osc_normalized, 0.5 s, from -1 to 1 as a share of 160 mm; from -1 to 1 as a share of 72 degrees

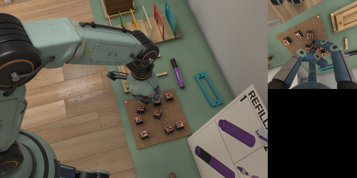R 320 246 74, 0 -1 -100, 55 84 -1, 27, tips 0 28 102, 15 8 147, -16 8 147. Base. Camera 403 -239 963, -11 50 -86, 99 11 -7

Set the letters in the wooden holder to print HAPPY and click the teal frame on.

[-0.235, 0.463, -0.003, -0.001, -0.004, 0.570, 0.84, 0.000, 0.000, 0.000, 0.000, 0.000, 0.000, 0.000, 0.000, 0.000, 0.000, 0.000, 0.000]
